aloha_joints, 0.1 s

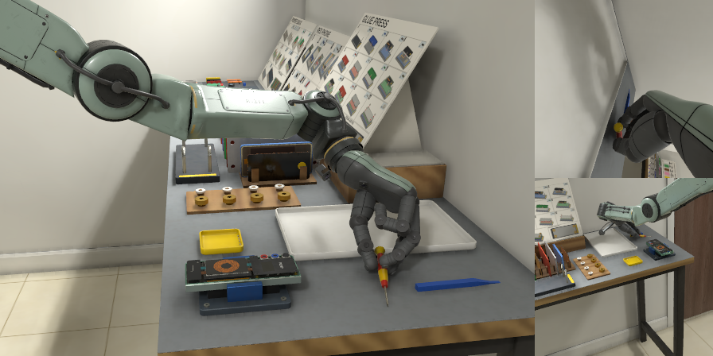R joints 6 48 34 -57 -78 33, 722 -263 27, -49 -51 -71, 72 -69 0, 5, tips 22 41 149, 32 69 151, 7 61 148, -14 49 75. Torso joints 666. Base. Camera 201 -787 425, 49 80 -35, 85 -52 0
[0.107, 0.840, 0.586, -0.989, -1.359, 0.573, 0.04, 0.022, 0.041, 0.149, 0.032, 0.069, 0.151, 0.007, 0.061, 0.148, -0.014, 0.049, 0.075, 0.666, 0.000, 0.000, 0.000]

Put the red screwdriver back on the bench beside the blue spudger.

[0.108, 0.841, 0.581, -0.985, -1.354, 0.574, 0.16, 0.021, 0.034, 0.149, 0.032, 0.079, 0.150, 0.007, 0.076, 0.149, -0.014, 0.049, 0.077, 0.666, 0.000, 0.000, -0.001]
